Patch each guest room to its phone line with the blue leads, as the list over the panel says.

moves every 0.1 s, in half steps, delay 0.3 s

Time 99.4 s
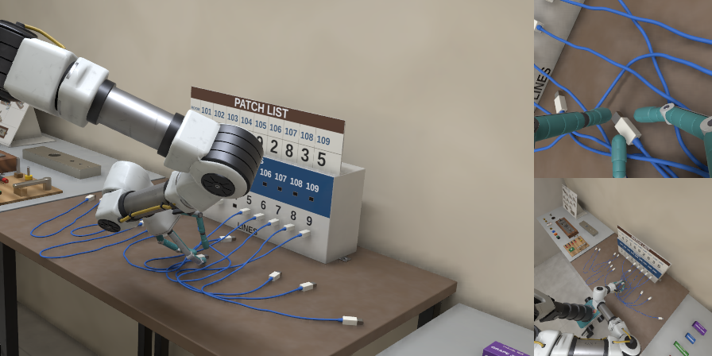C516 R470660625551570550450571451026t500480699i517510699m484505696e486577524

R498506499498500499500m497517502
Rm498516502
Rm499515502
Rm500513502
Rm501513501
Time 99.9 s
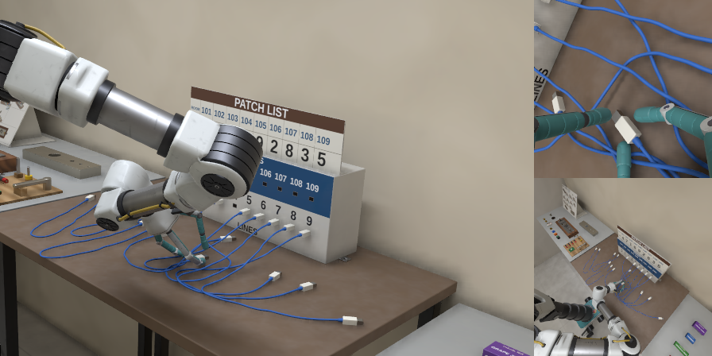C516 R470661625551571549449571451032t500479699i517510699m477514701e486577524

R497508500498502499500t500498500i502501500m499513501
R495512503497506497500
R491514505497512497500m500512500
R489514507497514497500
R491514505496512499500m498512501
R495512503m496512502
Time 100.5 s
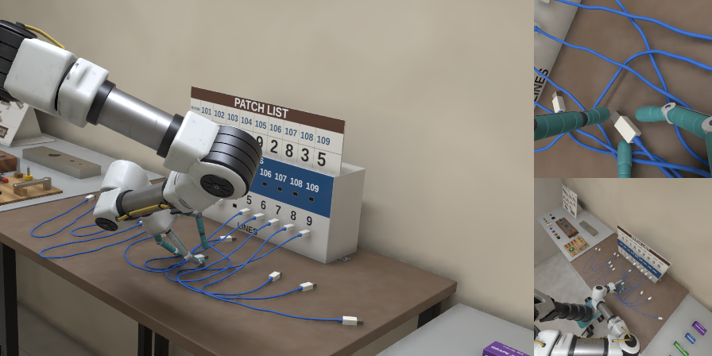C516 R470661626552570549448571452033t500478699i519511699m480514700e486577525

R496510502497504497500m493512503
R499510502m492513504
Rm491513504
Rm490513504
Rt500501500i499500500m493508504
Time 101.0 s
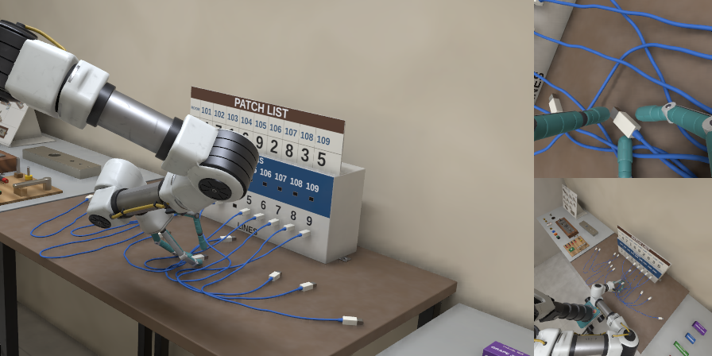C516 R468661626554571545445570455029t500478699i519511699m485511698e485580529

R502504501498500499500t500506500i494497500m501499502
R500496503500500500500t500511500i490494500m506495502e504490498
R503494503t500511500i491495500m501498501
Rt500505499i493496498m507496498
R497496500t500512495i481490492m520489492
R497500500t500520492i471484486m531483486
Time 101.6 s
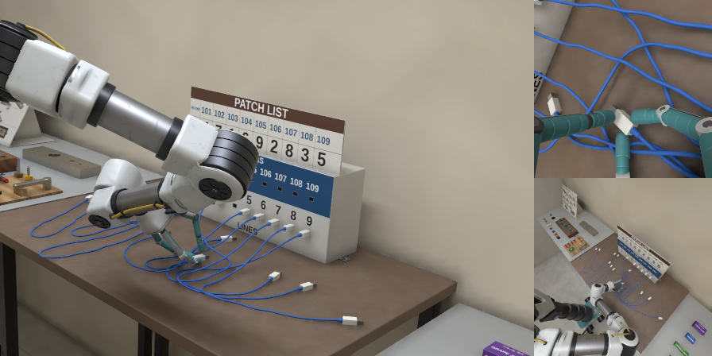C516 R468662626554571545445570455016t500486699i513507700m487507700e485580530

Rt500520492i467484484m534483484
R497502500m533485484
hold
Ri468486485m532486485
Rt500514494i469486485
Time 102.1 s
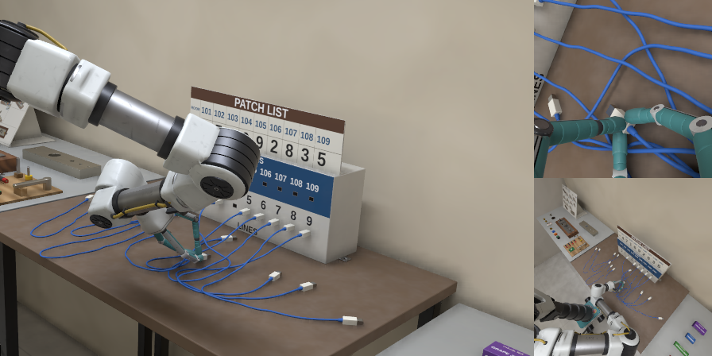C516 R469662627555571545445571455004t500497696i511502699m489502699e485579530

Rm531486485
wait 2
R497488500
R499472502
R504450501501498498500
R513430503501496498500
R531412507503494497500
R550402512503494497500
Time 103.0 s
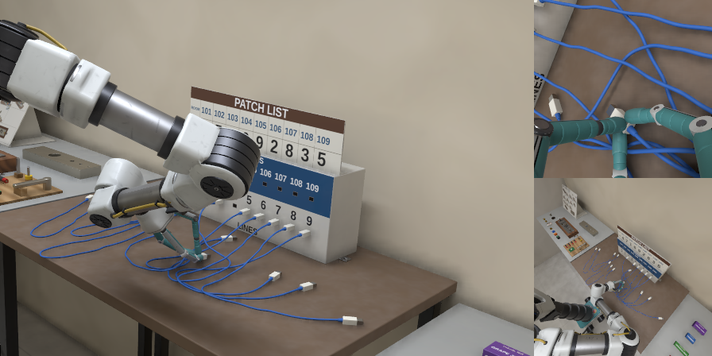C516 R469661626555571545445571455004t500497695i511502699m489502699e485579530

R571404517503494497500
R586414521503494497500
R598424523503492497500e513432443
R602430524503492497500e510434446
R605430523504492495500
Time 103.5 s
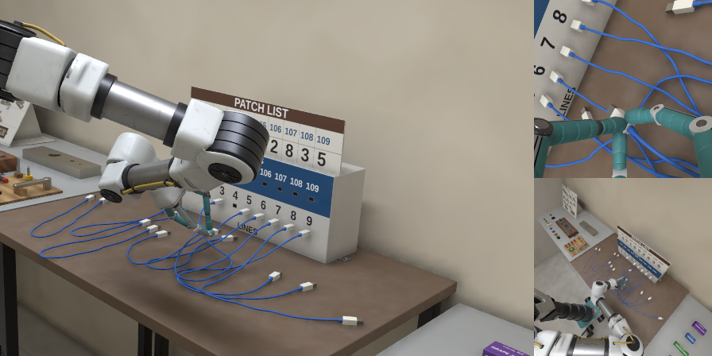C516 R476644628554569548448572454004t500497695i511502699m489502699e488569524

R604432525504492495500
R605440529504492495500
R602452534
R592474536503494497500
R572492538504494498500
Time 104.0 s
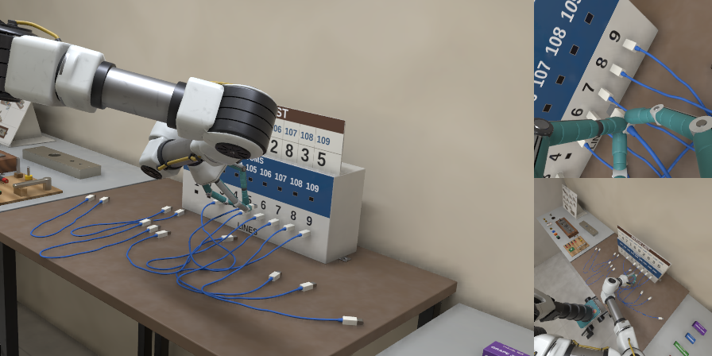C516 R497630633553567552452574453004t500497695i511502699m489502699e490557515

R549508532
R529512524503496497500
R514510514
hold
hold
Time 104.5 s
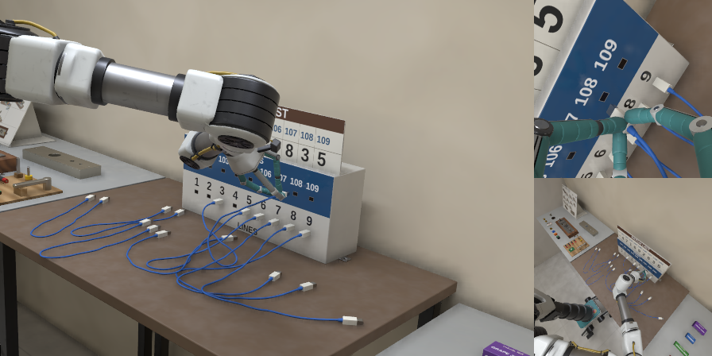C516 R515625641551566555455576452004t500497695i511502699m489502699e491554514

hold
hold
hold
R499496504503502500500
R501496511506504499500
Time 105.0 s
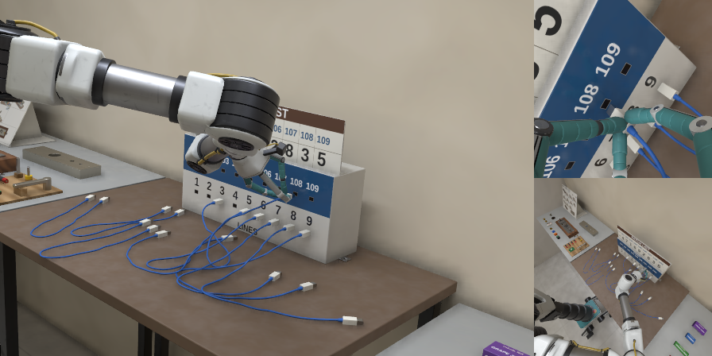C516 R517627642552565556456576452004t500497695i511502699m489502699e491555515

R506496515
R509496518504504498500
R513494516501502498500
R511494514
R511494514i468485484m532484484
R511496514
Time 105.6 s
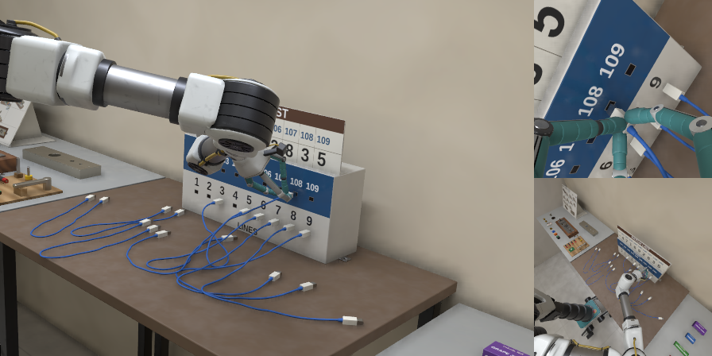C516 R518626645553563557456577455004t500498695i511502699m489502699e491556517

Rt500510496i466485484m531481484
hold
Rt500509497i465488484m530479484
hold
Rt500505498i469493486m525480486
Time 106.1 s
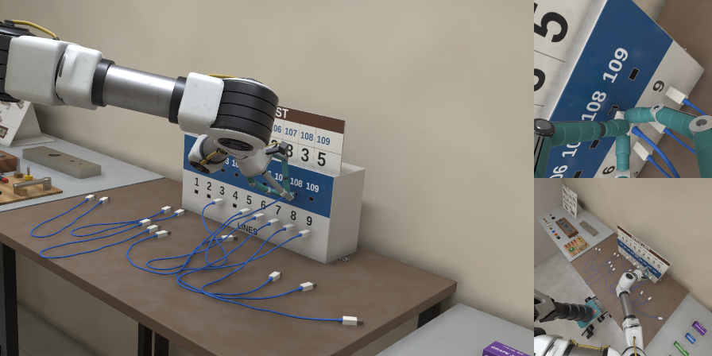C516 R520626645553563556455577455003t500501694i512501699m491506699e491555518

Rt500488506i504508503m495500503
hold
Ri503508502
Ri499506501m500501500
Ri498504500
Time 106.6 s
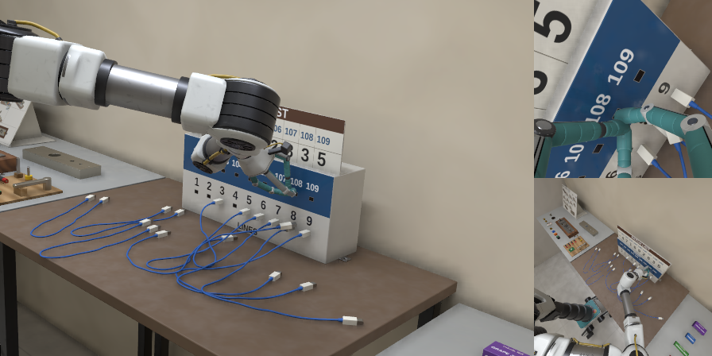C516 R521626647553563557456578455000t500501694i507493697m495504698e491555519

hold
Rt500496500i502504500m497502500
R494496498t500491500i508505500m492505500
R494496495t500490500i509505500m491505500
R492496494
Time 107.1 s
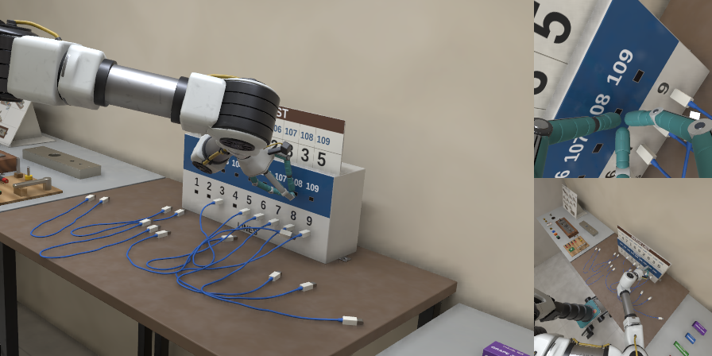C516 R521626647553563557456578455006t500491699i508504700m492505700e491555519

R492498494
R492498494
R491498495
hold
hold
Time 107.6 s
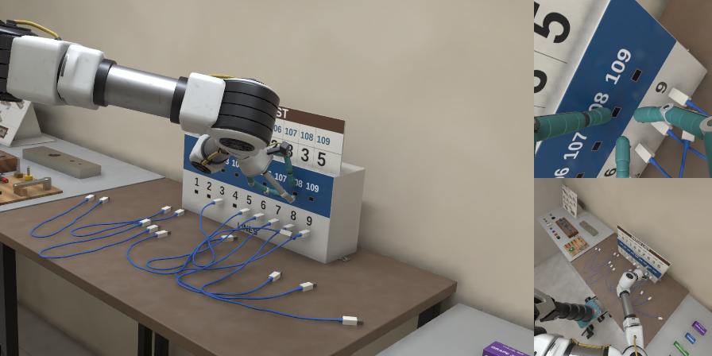C516 R520626646553563557456578455028t500480700i518510700m482510700e491555518

hold
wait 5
R489486491t500499500i501501500m499501500
R478476482
R473468476t500499500
R473470476
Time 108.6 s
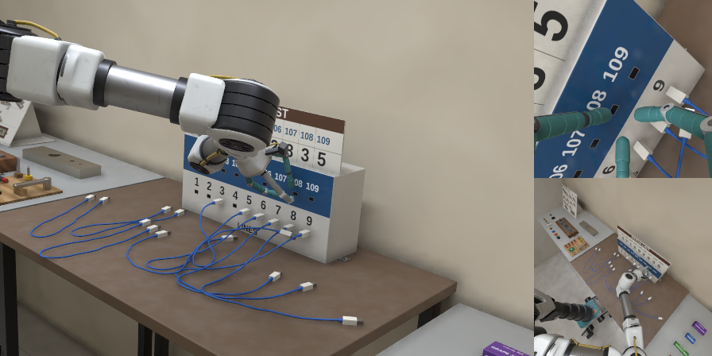C516 R519626645553563557456578455028t500480700i518510700m482510700e491556517

R481480485
hold
hold
hold
R493502502500510500500t500503500i497498500m503498500
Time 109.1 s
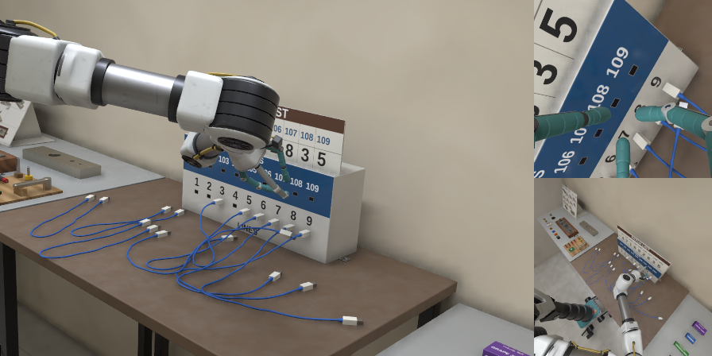C516 R515622641553563557456578455031t500478700i519511700m481511700e490554513

R489508504499520502500t500504499i495497499m506497498
R484520507497530503500t500512496i485492495m515491494
R478528511496538505500t500502499i497498499m504498499
R476536511496544505500t500508498i490494497m510494497
R471538513496548505500t500495503i507504503m493504504
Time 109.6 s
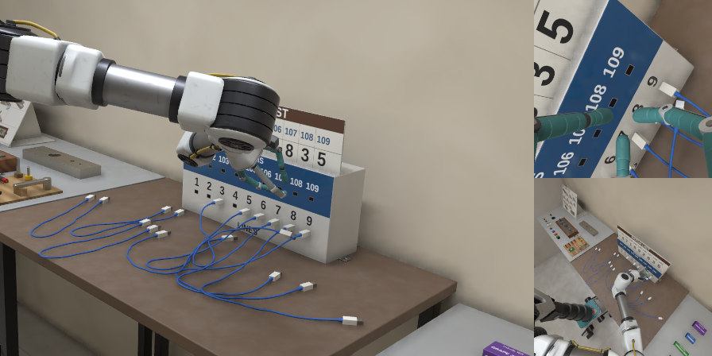C516 R515622641556563553453577458022t500482699i515508699m486508699e491554515

R471542513496550505500t500496502
R470544514496550505500m492505503
R473544514496550505500m497502500e481534600
R473546514496548505500e476534596
R477540512496546505500
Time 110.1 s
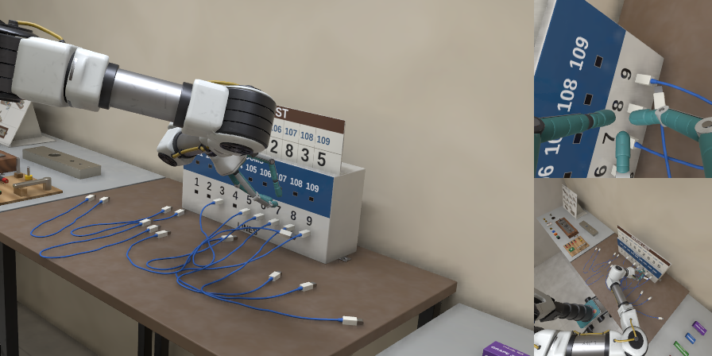C516 R511631642567567532439574473019t500483699i514508699m487508700e490560533

R478534511499542504500
R482524509499536504500
R487516507497530503500
R492508504499520502500
hold
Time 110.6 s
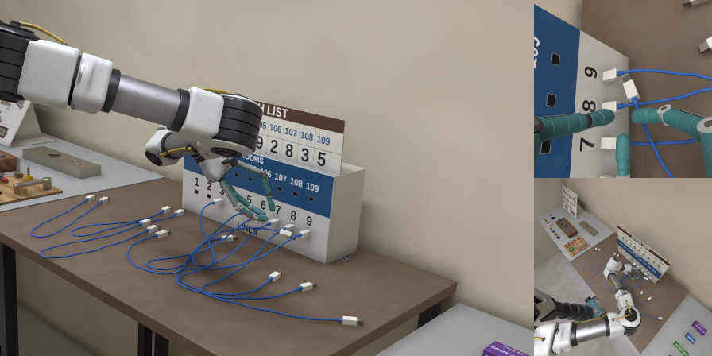C516 R507640643571570508431572493022t500483699i515509699m485509699e485568552

R497498500500504500500
hold
hold
hold
R507506498500504500500
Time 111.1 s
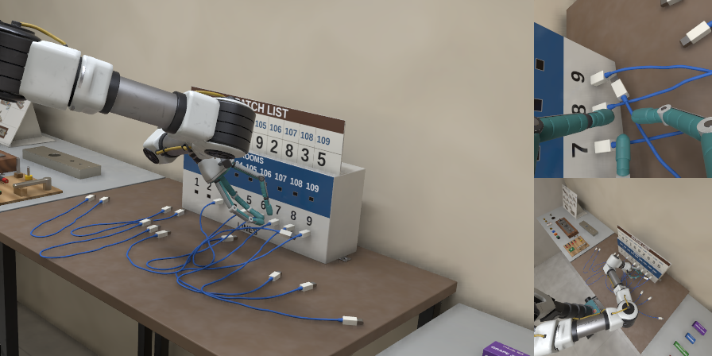C516 R506642643571571500429571501022t500483699i515509699m485509699e483570559

R517516495500508500500
R519526495500508500500
R515530497500506500500
R505526497
R500520497
R497510500
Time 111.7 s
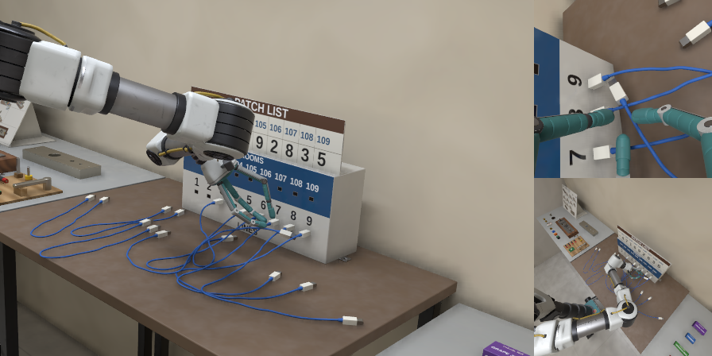C516 R508644643571571497429571503022t500483699i515509699m485509699e482571560

hold
hold
hold
Rt500502500i493496500m507496501
hold
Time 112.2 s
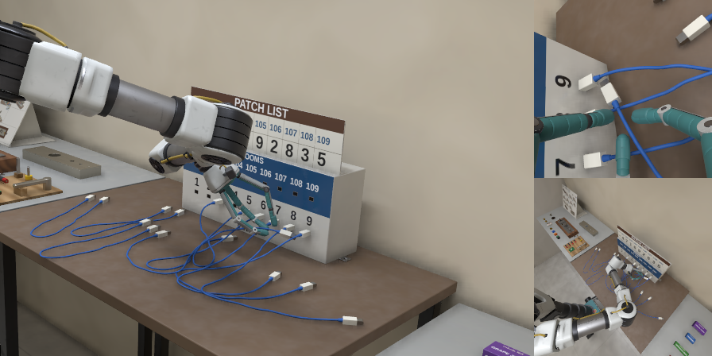C516 R509648643570571496429571504022t500483699i515509699m485509699e481573560

Ri492495500m508495500
hold
hold
hold
hold
hold
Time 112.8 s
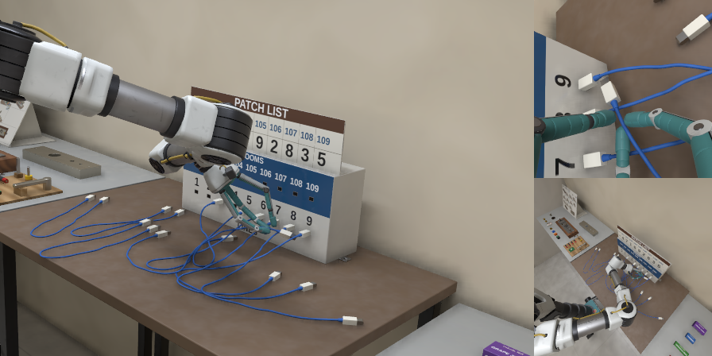C516 R509648643570571496429571504008t500485699i507504700m493504700e481573560

hold
hold
R496488499
R495478496
R497458487500496500500
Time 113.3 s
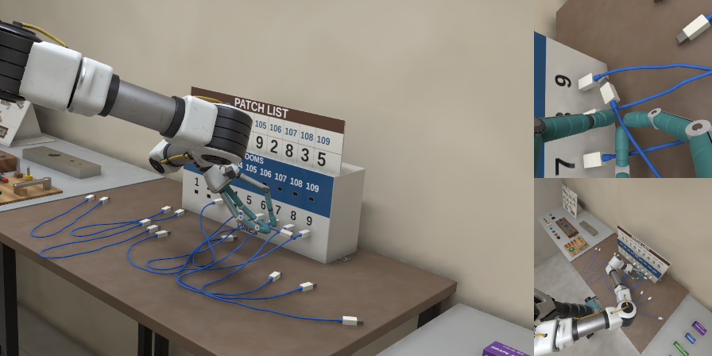C516 R509648643570571496429571504008t500485699i507503700m493503700e481573560

R503446474500490500500
R519446448500482500500
R535458425500476500500e540460388
R550480407498472499500e537464363
R555500400498472499500e529468353
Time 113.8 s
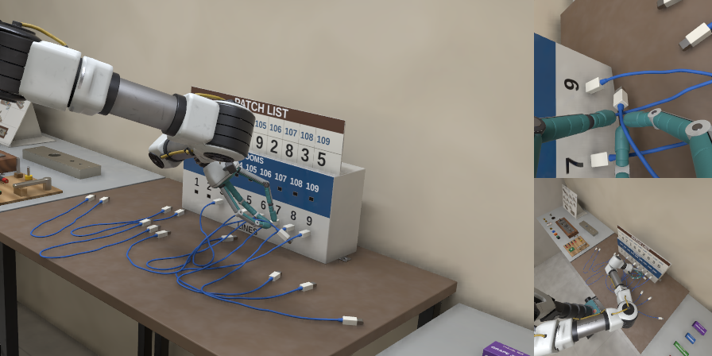C516 R509643641570571498429570502008t500485699i507503700m493503700e483571557

R552532408500472500500
R543556424500472500500
R532570448500472500500
R519570467500476500500
R511556483500480500500
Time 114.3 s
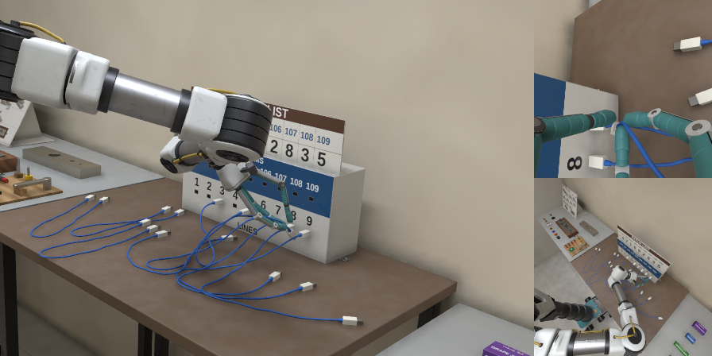C516 R519640625570571511430571489008t500485699i507503700m493503700e490565532

R505540491500486500500
R501522496
hold
hold
hold
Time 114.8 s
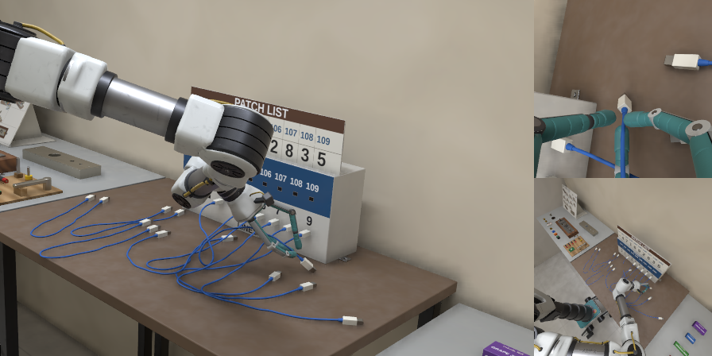C516 R524653618567571522433571478008t500485699i507504700m493503700e489567520

hold
R499504502
R500514500
R502530501
R502538501
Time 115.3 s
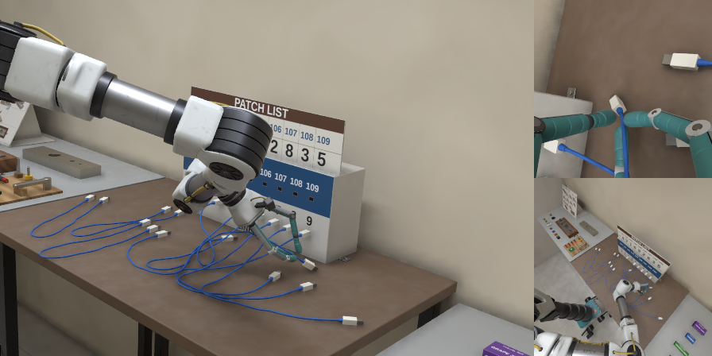C516 R524655618567571523433571477008t500485699i507504700m493503700e489568519

R502536501
R500526500
hold
hold
hold
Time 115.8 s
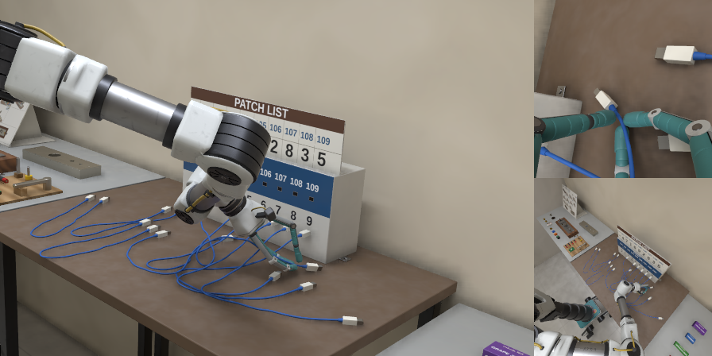C516 R525661618567571522433570477008t500485699i507503700m493503700e488570521

hold
hold
R497496500t500499500i508506499m492506499
R497494500t500493500i515510499m485510499
R497492500
Ri507504500m494504500
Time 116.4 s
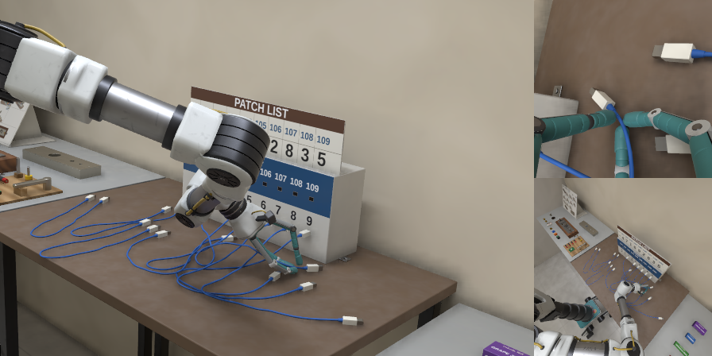C516 R525662618567571523433571477008t500485699i507503700m493503700e488571521

Rt500499500
R497496500i500501501m500501501
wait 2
Ri500500501m500500501
hold
R496490502500504500500i499500500m501500500
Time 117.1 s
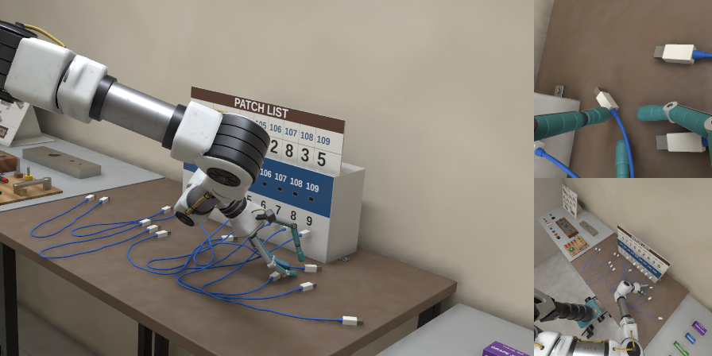C516 R525661618567571523433571477033t500478699i520512699m480512699e488571521

R496476505500510500500i499500500
R495456509501518498500e505486522
R496438512501524498500
R496434512498526499500
R497442510498524499500
R495460509500518500500m500499500
hold
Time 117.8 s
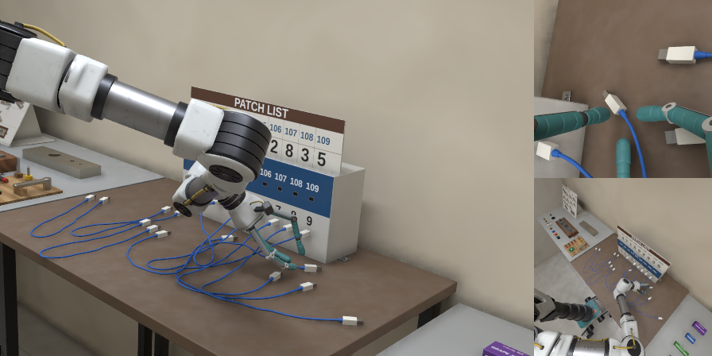C516 R525656619569571518432571483032t500478699i519511700m481512700e488569524

R497488500
R497494500
hold
hold
Rt500507501i508504500m492505500
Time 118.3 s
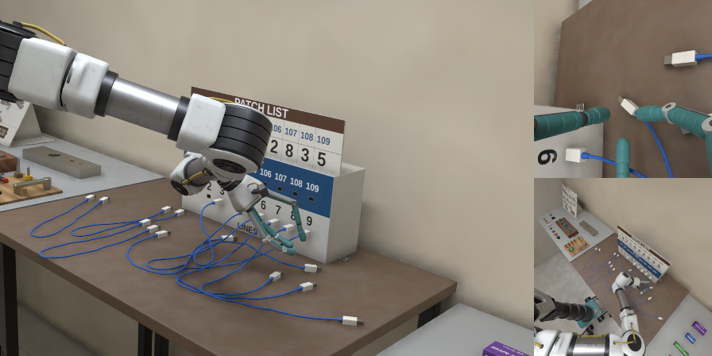C516 R525649620570571510430571491032t500478699i519511700m481511700e489568528

Rt500508501
Rt500509500
Rt500511498
Rt500512498
Rt500509498
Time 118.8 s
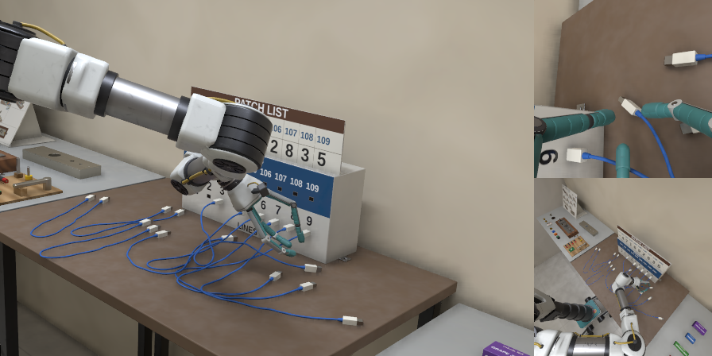C516 R525649620570571510430571491037t500485700i526515700m474515700e489568528

hold
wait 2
R504500498498500509500
R514506496496500517500
R532518492494498529500
R544528490493498538500
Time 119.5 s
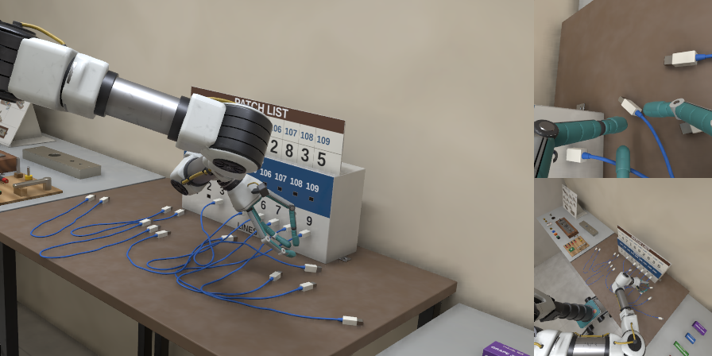C516 R525649620570571510430571491030t500498698i527515700m473516700e489568528

R553534489492498542500
R553532489493498543500
R540524492495498537500
R528518494498498532500
R515516497497498523500
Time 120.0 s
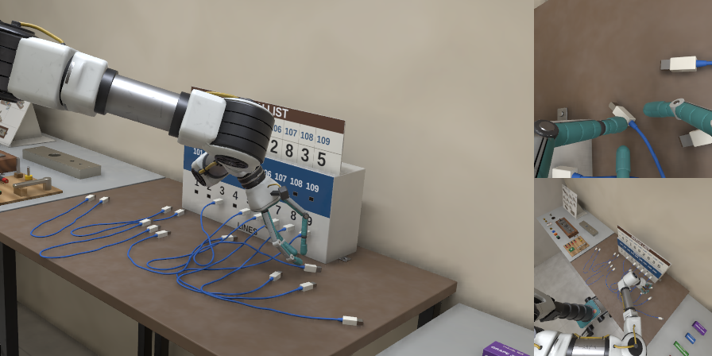C516 R530654618555583507418556488030t500498698i527515700m473516700e490564527

R507516501497498516500
R502516504498500509500
R497514503
R495508503500500500500
R495502506501500496500
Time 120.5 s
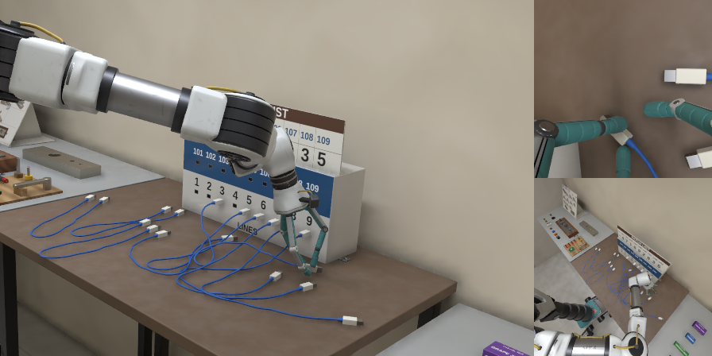C516 R535660617536593505408536485030t500498698i527515700m473516700e490563528

R494498508503500487500
R491498511504500480500m499500500
R490496512503500477500i500501499
R489496514502500481500i499501499m498500500e498508509
R490496518501500486500i499502499m498501500e498504512
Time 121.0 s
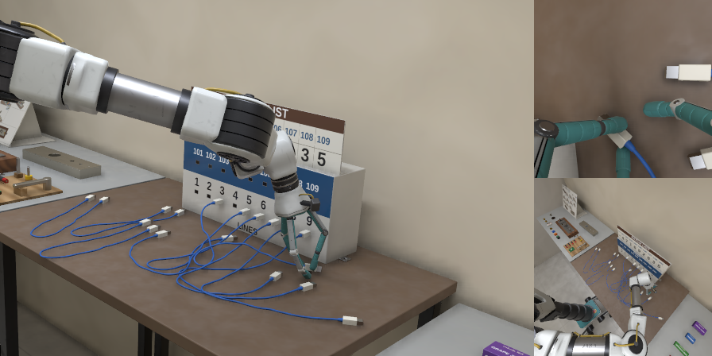C516 R535662618536593505408536485030t500498698i527515700m474516700e490564530

R490498518i500501500m500501500
R493498518i501500500
R496498515500500497500i501499501
R496498515
R496500512t500501500
